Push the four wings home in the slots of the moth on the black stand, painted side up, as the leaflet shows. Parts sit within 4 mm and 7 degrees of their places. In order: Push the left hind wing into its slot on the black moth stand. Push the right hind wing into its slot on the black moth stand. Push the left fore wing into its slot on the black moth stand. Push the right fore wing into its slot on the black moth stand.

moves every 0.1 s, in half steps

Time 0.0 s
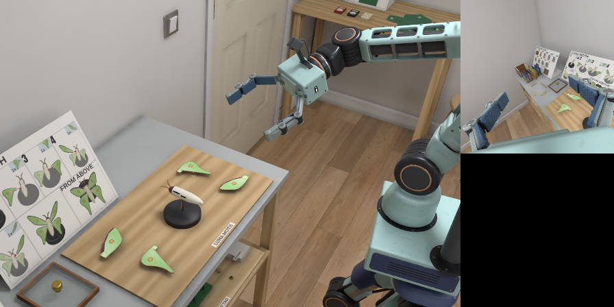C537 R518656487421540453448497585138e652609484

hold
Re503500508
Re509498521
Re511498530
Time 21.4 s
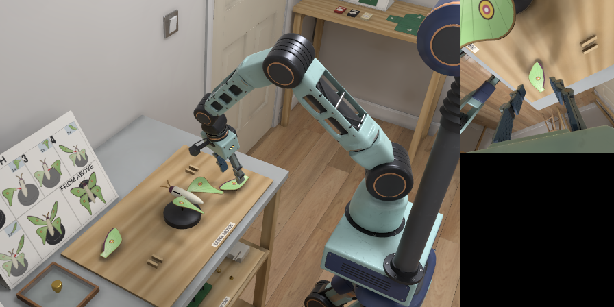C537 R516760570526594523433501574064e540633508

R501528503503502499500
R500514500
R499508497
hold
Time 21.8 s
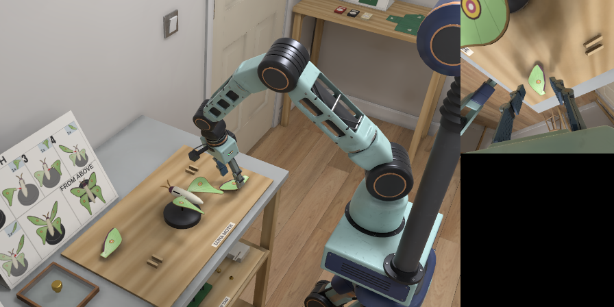C537 R516764571527593523434500575064e538635508

R500500500
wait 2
R502512501
R502524501500502500500
R502528501
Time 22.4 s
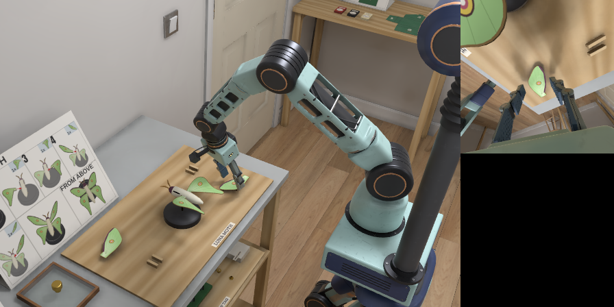C537 R517767571527593523434500575064e536637509

R500526500
R500520500
R500512500
R500504500
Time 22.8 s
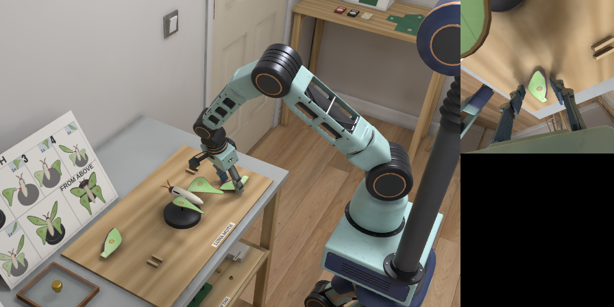C537 R517771571527593523434500576064e534640510

hold
R500500500500500500471
hold
hold
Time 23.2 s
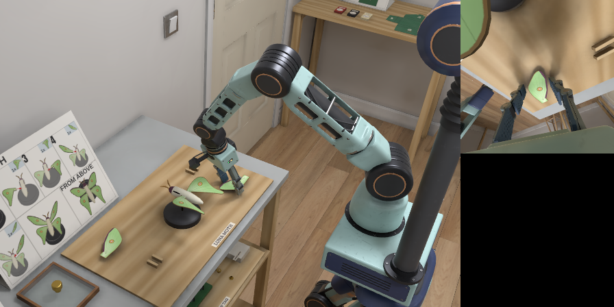C537 R517771571527593523435500576061e534640510

hold
hold
hold
hold
hold
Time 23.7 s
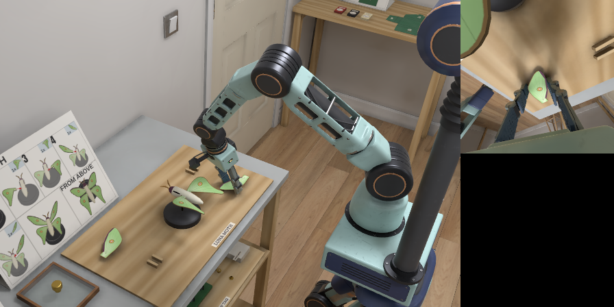C537 R517771571527593523435500576047e534640510

R498482499
R497462497
R491440490497500503500
R481428484491500505500
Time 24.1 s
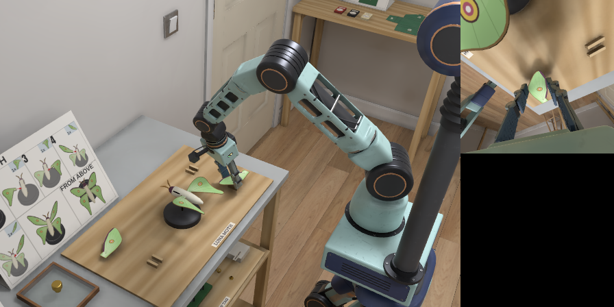C537 R516764570526594523434500575047e538635508

R468420472486500507500
R457420461481500510500
R446426452478502511500
R437434447476502512500
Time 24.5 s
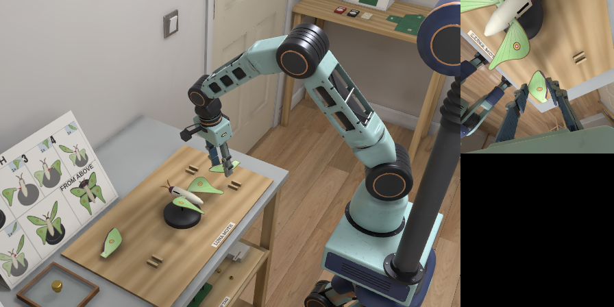C537 R508748563520597513434504575047e547626509

R433446441473500513500
R430454437472500515500
R429462435472502517500
R424468431472502517500
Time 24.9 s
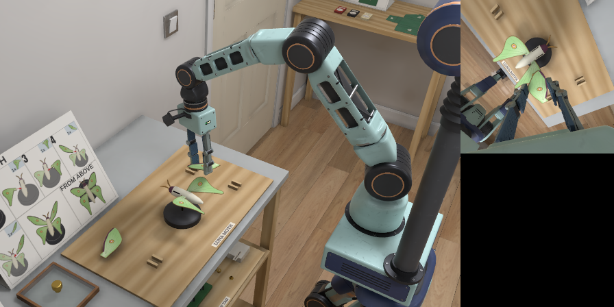C537 R493736550510599494434511574047e550624511

R422478432474500516500
R420486431475500514500
R423498434478502513500
R428508439483502510500
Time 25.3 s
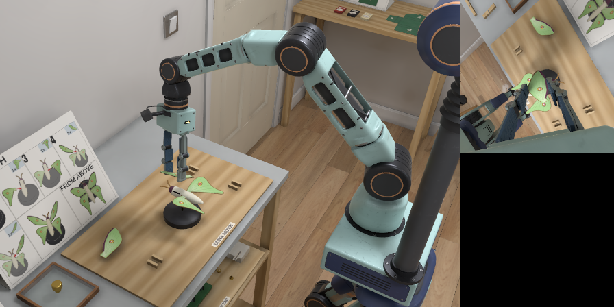C537 R474732533498596473432518571047e546629514

R444524456488500508500
R463534474493500506500
R486532497
R501522509
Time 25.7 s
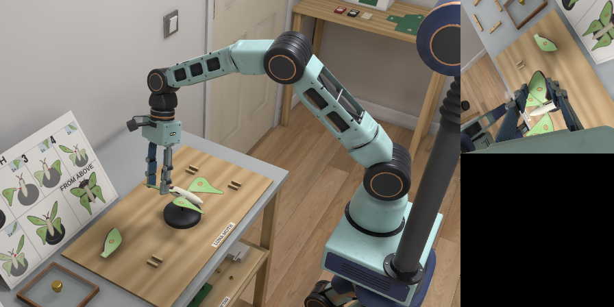C537 R465737527495595468432520570047e541634515

R505512509
R502506505
hold
hold
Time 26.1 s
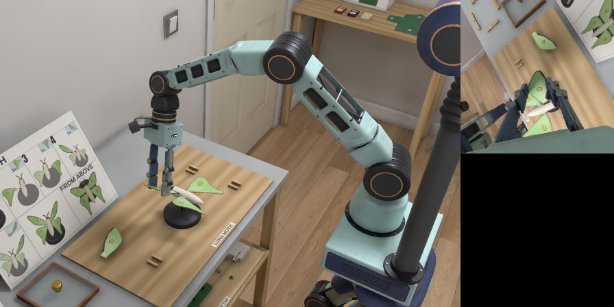C537 R466739529494595468432519571047e540634516

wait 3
R501502503
R501504503498500499500
R503506503
R502506505
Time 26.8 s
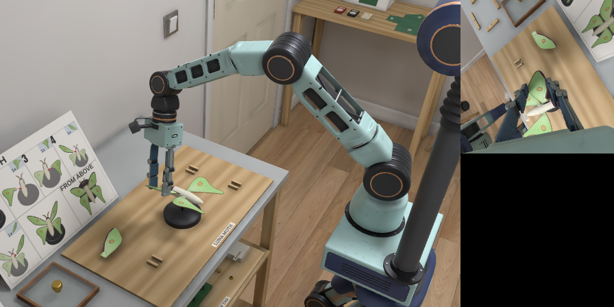C537 R466740529494594467432520570047e540635516

R502504505
R502504505
R504506506
R504506506
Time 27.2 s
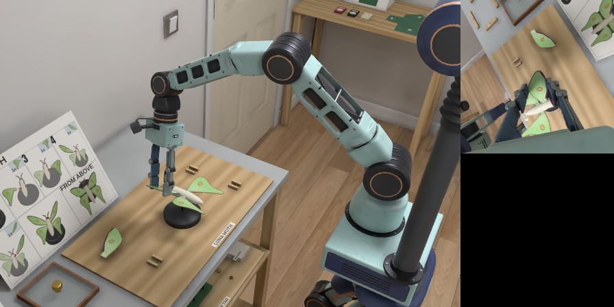C537 R467741530494594467432520570047e540635517

R504506506
R504506506
R504506506
R504506506
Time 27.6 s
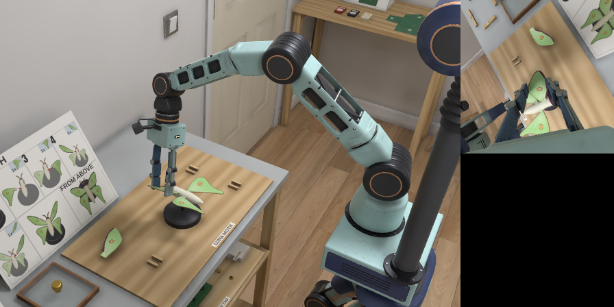C537 R468742532494594467432520570047e540636518

R502504505
R500500500
hold
hold
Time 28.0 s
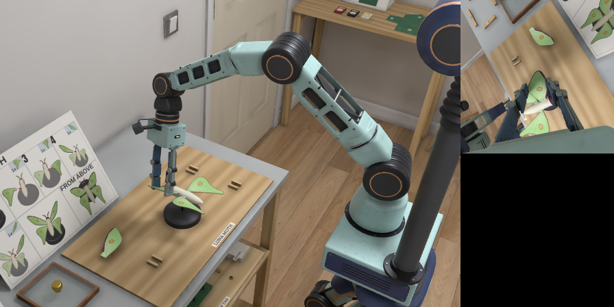C537 R468742532494594467432520570047e540636518

hold
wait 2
R500500500500500500516
hold
hold
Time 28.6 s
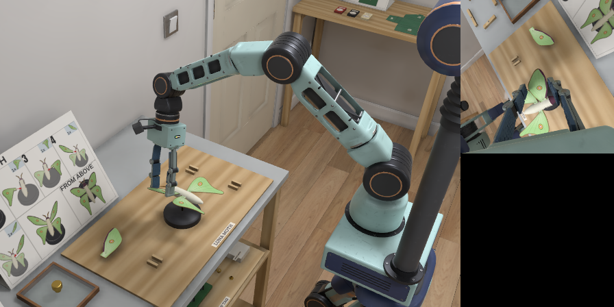C537 R468743532494594467432520570060e540636518

hold
hold
hold
R497484503
R491468501500498500500
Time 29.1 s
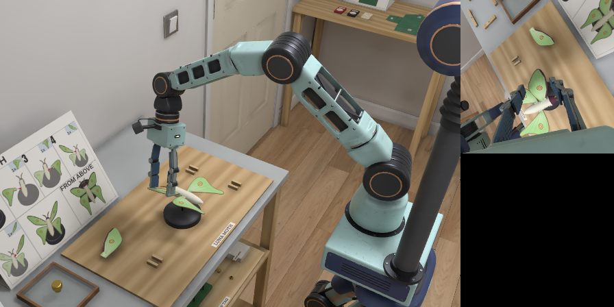C537 R468742532494594467432520570063e540635518

R472464489500492504500
R450472474500484506500
R440494461501478509500
R438516456499472513500
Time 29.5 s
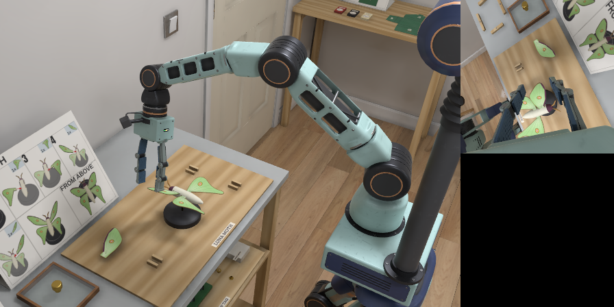C537 R460735528494594467425518564063e537638516

R445528460498470514500
R451536467498472514500
R454542469497472514500
R456546469497472514500
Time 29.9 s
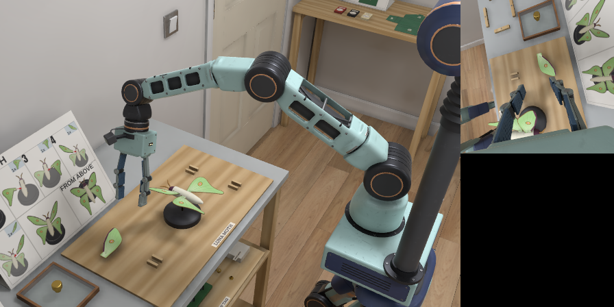C537 R447743519493593464410510543063e530649517

R458554470496470516500
R462560472495472513500
R468562477496476511500
R474558483496482509500
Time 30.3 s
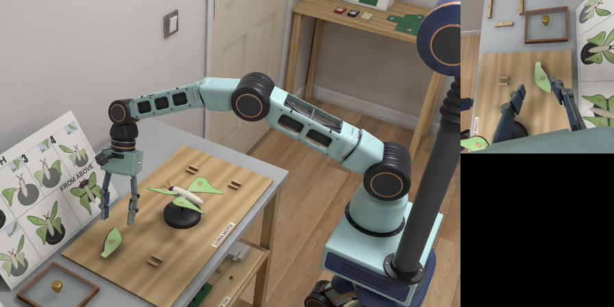C537 R438756513493591460403503523063e523663518

R485544490
R493530495499498504500
R497514497
R500506500
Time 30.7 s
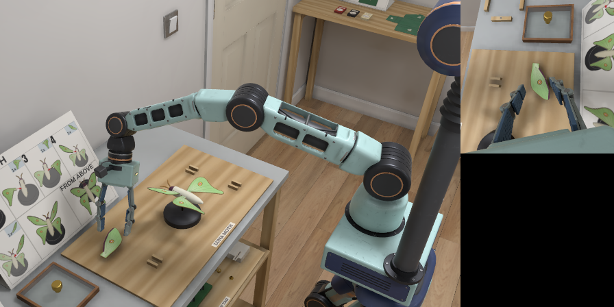C537 R436763512492590458402500518063e521670519

hold
hold
hold
hold
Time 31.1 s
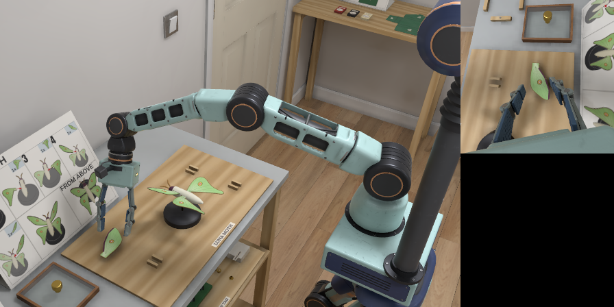C537 R436763512492590458402500519063e521669519

R497512501
R497526501
R497534501501500498500
R498530499
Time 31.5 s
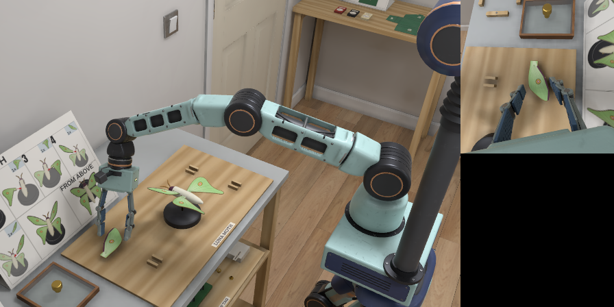C537 R436769512493591458402500519063e520673519

R498522499
R500514500
hold
hold
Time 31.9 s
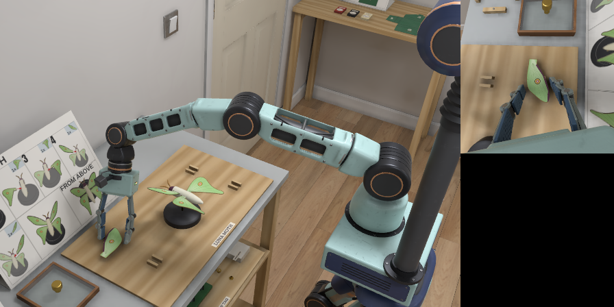C537 R436771512493591458402500519063e520675519

R500500500502500501472
hold
R500500500500500500500
hold
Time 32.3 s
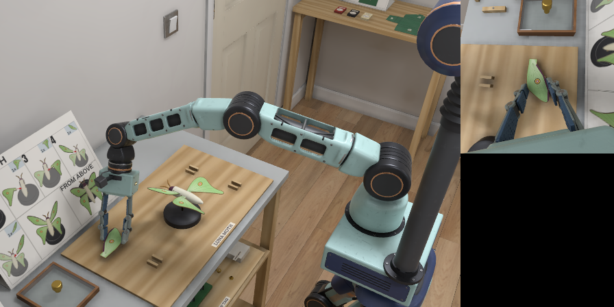C537 R436771512492591459402500519047e520675519

hold
hold
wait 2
R500482500
R502462501
